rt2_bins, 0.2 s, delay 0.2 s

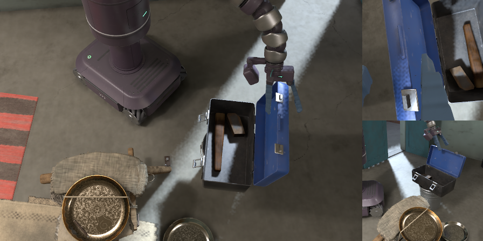R 828 2 591, 36 -34 -87, -84 -53 -14, 98. Camera 1014 -797 1938, -28 36 -89, 77 63 1

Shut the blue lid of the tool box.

0 128 127 107 128 129 128 39
